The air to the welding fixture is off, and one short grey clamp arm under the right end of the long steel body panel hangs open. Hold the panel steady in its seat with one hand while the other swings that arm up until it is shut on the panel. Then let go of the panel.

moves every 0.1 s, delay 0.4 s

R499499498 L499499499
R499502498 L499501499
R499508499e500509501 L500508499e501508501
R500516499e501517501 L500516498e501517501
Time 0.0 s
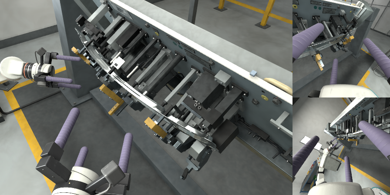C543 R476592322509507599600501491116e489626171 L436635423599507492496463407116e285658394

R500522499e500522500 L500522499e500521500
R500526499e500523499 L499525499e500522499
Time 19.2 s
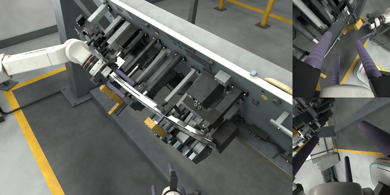C543 R522716356498557582583546469116e510644213 L479650417576559471486472405095e336633414

R499500498
hold
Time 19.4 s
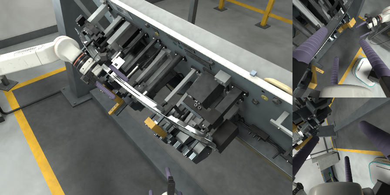C543 R520716352498557582583546469116e509643209 L472647414575559471485472405116e330633413

hold
hold
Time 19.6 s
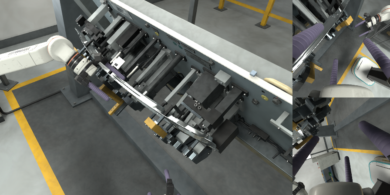C543 R520716352498557582583547470116e509644208 L469647413575559471485472405116e328634413

hold
hold
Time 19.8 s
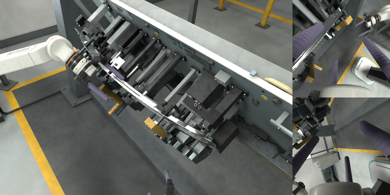C543 R520716351498557582583547470116e509644208 L470647413575559471485472405116e328634413

hold
R500499500
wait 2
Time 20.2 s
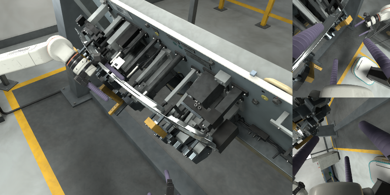C543 R520716351498557582583547470116e509644208 L470647413575559471485472405116e328634413

hold
hold
hold
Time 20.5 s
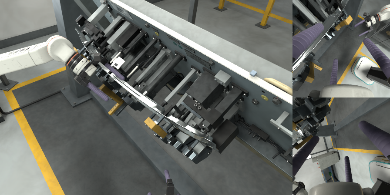C543 R520716352498557582583547470116e509644208 L470647413575559471485472405116e328634413

hold
hold
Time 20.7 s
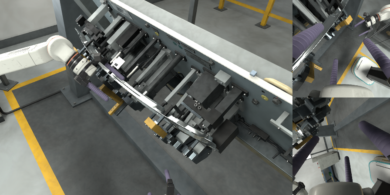C543 R520716352498557582583547470116e509644208 L470647413575559471485472405116e328634413

hold
hold
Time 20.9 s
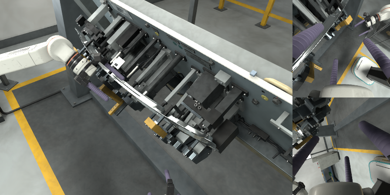C543 R520716352498557582583547470116e509644208 L470647413575559471485472405116e328634413

hold
hold
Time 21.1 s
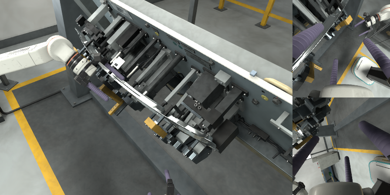C543 R520716352498557582583547470116e509644208 L470647413575559471485472405116e328634413

hold
hold
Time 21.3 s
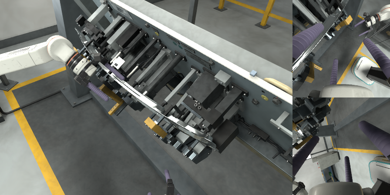C543 R520716352498557582583547470116e509644208 L470647413575559471485472405116e328634413

done
